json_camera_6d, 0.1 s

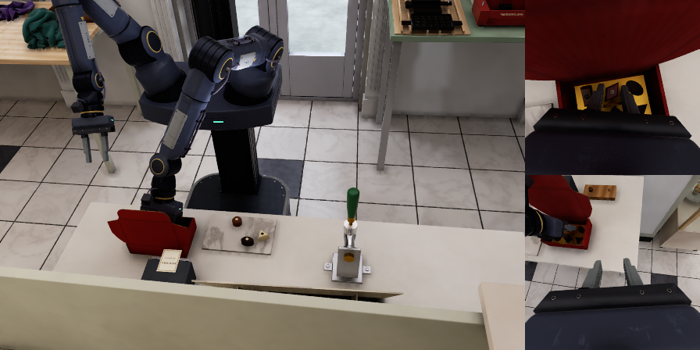R -488 -50 1394, 9 99 7, -100 9 2, 40. L -295 184 1347, -14 96 25, -92 -22 33, 30. Base. Camera 1835, -7 -72 -69
{"right": {"position": [-0.488, -0.050, 1.394], "rotation": [-0.015, 0.069, -0.997, -0.996, 0.089, 0.021], "gripper": 0.040}, "left": {"position": [-0.295, 0.184, 1.347], "rotation": [-0.372, 0.182, -0.910, -0.918, -0.217, 0.331], "gripper": 0.030}, "base": [0.000, 0.000, 0.000]}

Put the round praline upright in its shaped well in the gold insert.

{"right": {"position": [-0.488, -0.050, 1.394], "rotation": [-0.014, 0.070, -0.997, -0.996, 0.088, 0.020], "gripper": 0.040}, "left": {"position": [-0.295, 0.184, 1.347], "rotation": [-0.370, 0.184, -0.910, -0.919, -0.217, 0.330], "gripper": 0.036}, "base": [0.000, 0.000, 0.000]}
